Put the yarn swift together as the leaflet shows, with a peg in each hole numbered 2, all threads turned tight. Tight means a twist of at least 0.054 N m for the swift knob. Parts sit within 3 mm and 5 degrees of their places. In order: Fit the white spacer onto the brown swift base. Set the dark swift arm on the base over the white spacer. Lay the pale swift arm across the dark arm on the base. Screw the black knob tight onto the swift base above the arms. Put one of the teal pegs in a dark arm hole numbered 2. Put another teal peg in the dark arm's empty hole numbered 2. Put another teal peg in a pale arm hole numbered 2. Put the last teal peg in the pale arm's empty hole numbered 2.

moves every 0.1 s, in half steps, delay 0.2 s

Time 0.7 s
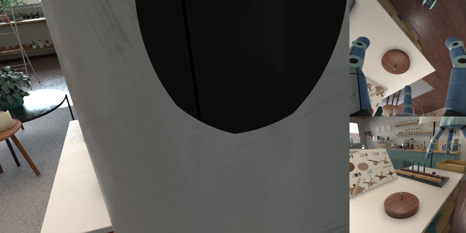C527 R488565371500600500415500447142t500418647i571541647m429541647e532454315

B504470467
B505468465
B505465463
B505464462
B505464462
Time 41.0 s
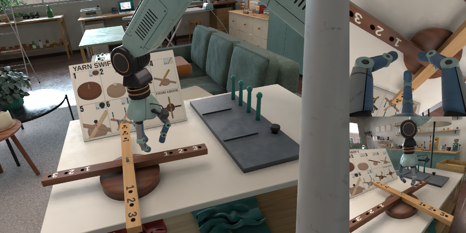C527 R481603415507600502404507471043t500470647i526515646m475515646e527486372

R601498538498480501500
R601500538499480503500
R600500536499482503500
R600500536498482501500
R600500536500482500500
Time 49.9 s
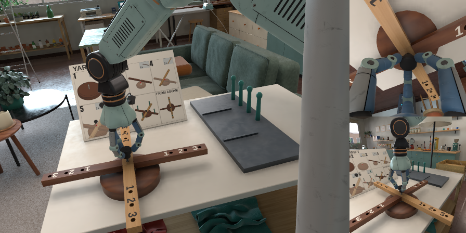C527 R455605406500600500570500428028t500479646i520511646m481511646e516495369

R500508500
R500508500
R500508500
hold
R500500500i492496496m509493496
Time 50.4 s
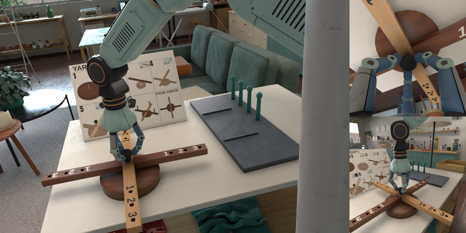C527 R454607406500600500570500428028t500479646i520511646m481512646e516496369

hold
Rt500507497i492496497
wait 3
R501500502500546500500t500506498i493496497m508494497
R501500502500592500500
R500500500500606500500m509494496
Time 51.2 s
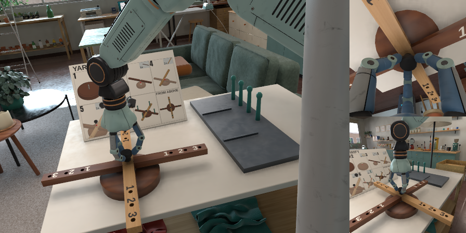C527 R454607406500600500558500419028t500479646i519512646m480511646e516496369

R500500500500608500500t500508497i491495496m510493495
R500500500500610500500i490494496m511492495
R500500500500608500500t500509496i489494495
R500500500500612500500
R500500500500612500500m511492495
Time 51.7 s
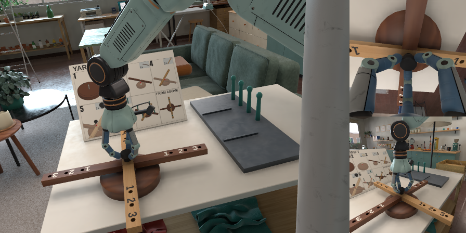C527 R455607406500600500452500412028t500479646i520511646m481511646e516496369

R500500500500610500500
R500500500500610500500
R498500501500610500500
R498500501500610500500
R500500500500610500500
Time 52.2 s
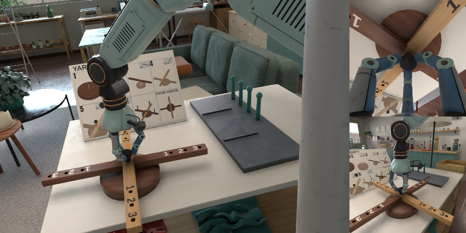C527 R455607406500600500401500487028t500479646i520511646m481511646e516496369

R500500500500608500500
R500500500501612502500
R498500501501612502500
R498500501500610500500
R501500502500608500500
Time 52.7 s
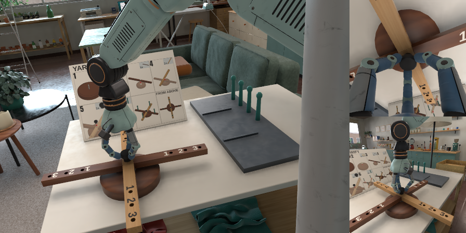C527 R455607406500600500440500580028t500479646i519511646m481511646e516496369

R501500502500608500500
R500500500500610500500
R500500500500610500500
R501500502500610500500t500508497i492497497m508495496
R501500502502610499500t500502499i497499499m503498499
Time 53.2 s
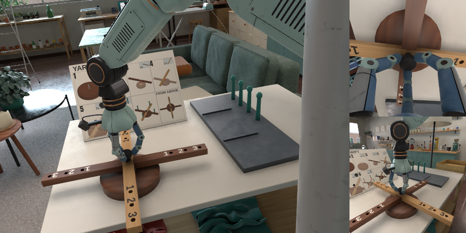C527 R455607406500600500538500593028t500479646i519511646m481511646e516496369

R500500500502594499500t500499500i501500500m499501500
R502502499500518500500t500497500i503502500m498502500
R502502499500436500500t500495500i504503500m496502500
R500500500500398500500
R500498500500390500500i502501500m497502500
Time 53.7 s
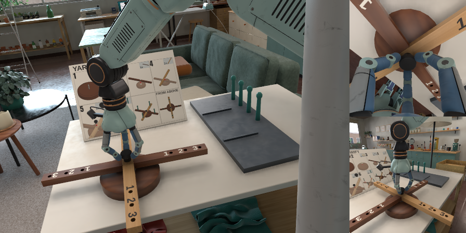C527 R455607406500600500568500573034t500475646i522512646m479512646e516496369

R500500500500390500500t500498500
R500500500500390500500i501501501m499501500
R500500500498390501500m499501500
R500500500498390501500
R500502500500388500500
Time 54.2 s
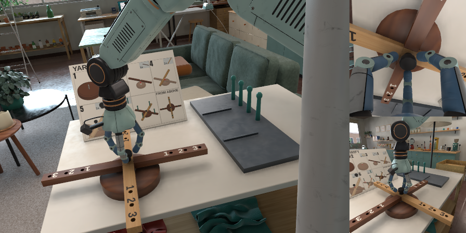C527 R455607406500600500472500596041t500471646i525514647m475514647e516496369

R500500500500392500500
R500500500500392500500
R500500500500392500500
R500500500500392500500
R500500500500394500500
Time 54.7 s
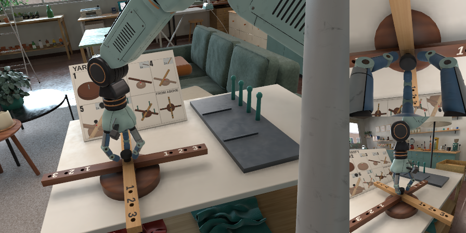C527 R455607406500600500403500522042t500471646i525514647m475515647e516496369

R500500500500390500500
R500500500500388500500
R500500500502392499500
R500500500502390499500
R500500500500390500500
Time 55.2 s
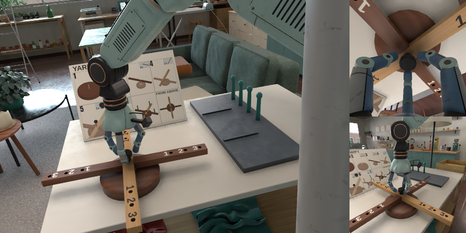C527 R455607406500600500439500421042t500471646i525514647m475515647e516496369

R500500500499392498500
R500500500500390500500
R500500500500390500500t500504500i495497500m504497500
R501500502500390500500
R500500500500398500500t500504500i495497500m504498500
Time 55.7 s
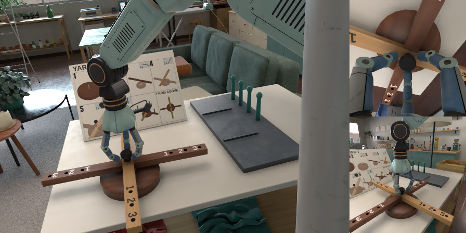C527 R455607406500600500537500407037t500473646i523513647m477513647e516496369

R500500500500436500500t500504500i495497500m504498500
R500500500500480500500t500504500i495497500m504498500
Rt500500501i499499500m501500500
R500500500500500500500t500503498i494497497m505497497
R500500500500508500500t500507496i490494494m510494495
